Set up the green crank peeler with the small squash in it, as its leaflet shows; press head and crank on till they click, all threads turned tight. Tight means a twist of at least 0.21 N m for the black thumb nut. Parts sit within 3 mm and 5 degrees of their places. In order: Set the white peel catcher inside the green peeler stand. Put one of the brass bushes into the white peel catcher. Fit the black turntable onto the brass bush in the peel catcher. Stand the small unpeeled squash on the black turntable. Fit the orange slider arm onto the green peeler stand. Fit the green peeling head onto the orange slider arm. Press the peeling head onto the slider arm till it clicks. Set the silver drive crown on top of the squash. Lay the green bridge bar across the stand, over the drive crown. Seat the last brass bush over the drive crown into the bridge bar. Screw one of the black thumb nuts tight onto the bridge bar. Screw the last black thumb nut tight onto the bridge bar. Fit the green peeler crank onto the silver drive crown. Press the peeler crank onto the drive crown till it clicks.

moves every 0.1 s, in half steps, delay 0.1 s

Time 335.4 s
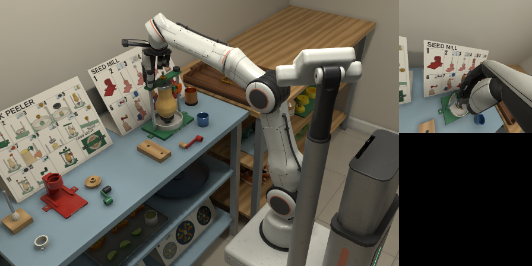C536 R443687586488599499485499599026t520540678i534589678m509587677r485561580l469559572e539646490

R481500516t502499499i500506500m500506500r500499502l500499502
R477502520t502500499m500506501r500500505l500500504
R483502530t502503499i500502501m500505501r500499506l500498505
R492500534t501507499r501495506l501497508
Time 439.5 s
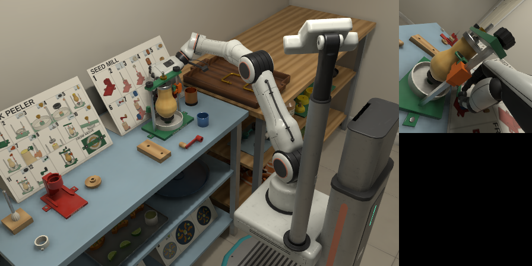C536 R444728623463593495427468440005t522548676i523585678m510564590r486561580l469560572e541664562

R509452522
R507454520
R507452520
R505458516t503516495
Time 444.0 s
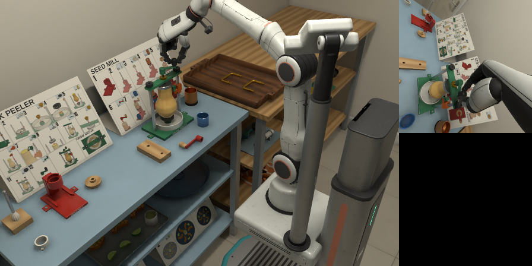C536 R468674604496596528400499491005t524548676i523585678m510564590r486561579l469560572e565642518

R502506501
hold
hold
R501500498
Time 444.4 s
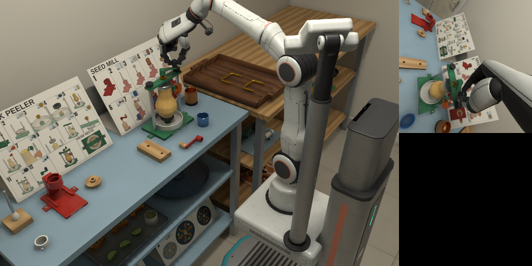C536 R468675604496596528400499491005t523548676i523585678m510564590r486561580l469560572e566642518

hold
Rt501508498i501491497
Rt500499500i500499500
Ri500501500
Rt500499500i500502500
Rt500499500i500502500
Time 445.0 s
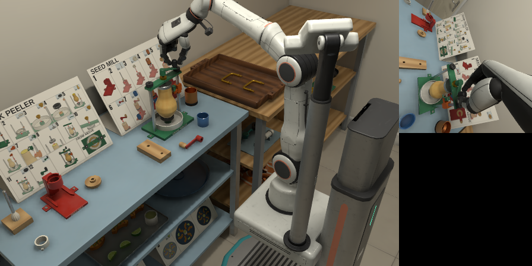C536 R468675604496596528400499491008t523546677i523586679m510564590r486561579l469560572e566642518

Rt500498500i499503500
Rt500495500i499505500m500498504r500497504l501497503
Rt499496500m500497506r500496505l500498504
Ri499502500m499499511r500498509l501497508
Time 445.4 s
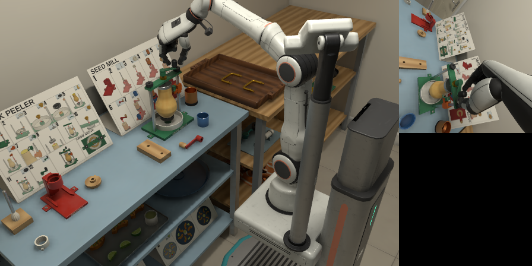C536 R467676604496596528400499491013t523543677i522591679m510563592r486559582l469558574e566642518

Rm499500508r500499506l500499505
R503494500t499495500i499504499m500499506
R503488500t499494500i499505499m500500503r500500503l501500502
R503478500m500500503r500500503l501500502
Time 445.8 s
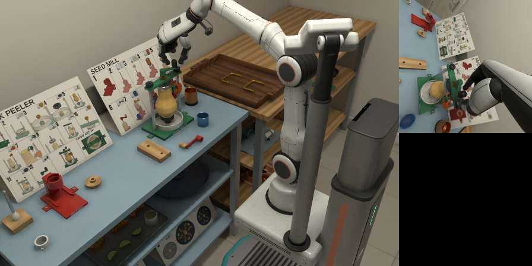C536 R468675604496596528400499491017t522539677i522594678m509561602r486557589l469556580e566642518

R502468501i500502500m500501503r500500503l501500502
R500466500r500500503l500500503
R501476498
R501484498
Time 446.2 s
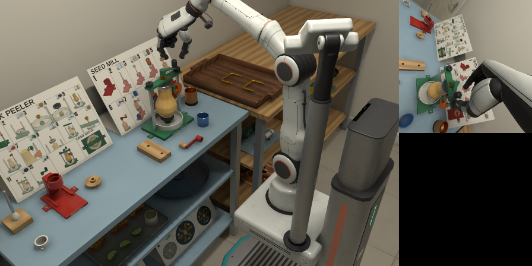C536 R467669604496596528400499491023t521536677i522597678m509562604r486557593l469556583e564643520

Rm499500501l501499501
hold
hold
R510500490t500505500i500496500
R520500477
